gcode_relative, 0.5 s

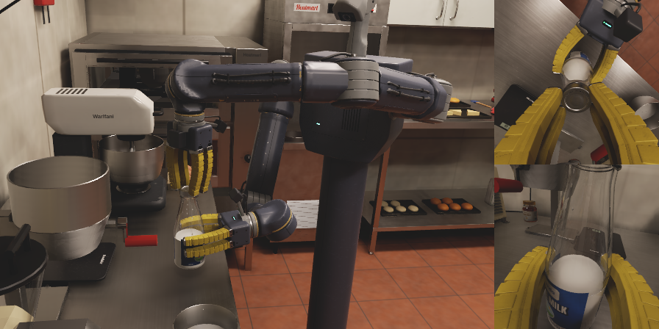R 688 -118 91, 80 -60 -7, -60 -80 0, 65. L 674 -108 214, 1 0 -100, 4 100 0, 31. Camera 1408 526 620, -79 -52 -33, -56 83 4

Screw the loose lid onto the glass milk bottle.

T1 G91 G1 X-0.1 Y0.3 Z0.0 A-0.1 B0.0 C0.5 S54.8
T2 G91 G1 X0.0 Y0.3 Z0.2 A0.1 B0.1 C-0.3 S63.4
